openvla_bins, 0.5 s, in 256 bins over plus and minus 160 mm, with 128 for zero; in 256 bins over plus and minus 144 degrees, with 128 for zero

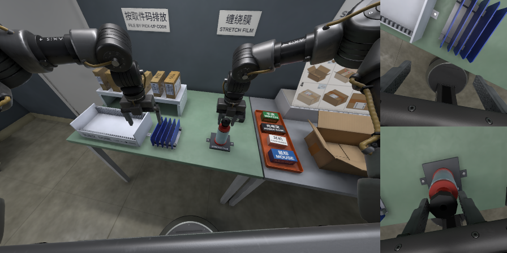R 170 -20 604, 0 67 74, 99 12 -11, 51. L -190 -20 537, 0 67 74, 100 -4 3, 110. Base. Camera 597, 0 -67 -74

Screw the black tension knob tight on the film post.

128 128 128 128 90 85 118 128 128 128 128 128 128 255 128 128 128
